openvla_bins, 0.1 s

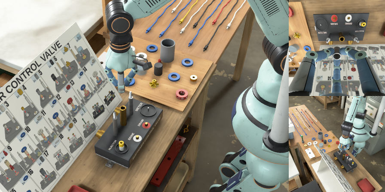R -71 -36 1245, -1 70 71, -85 36 -38, 17, tips 0 -16 146, 14 8 146, -16 9 146. Base. Camera 1067, 1 -71 -71

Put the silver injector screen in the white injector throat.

128 143 117 128 127 127 5 128 128 128 128 128 128 128 128 128 128 128 128
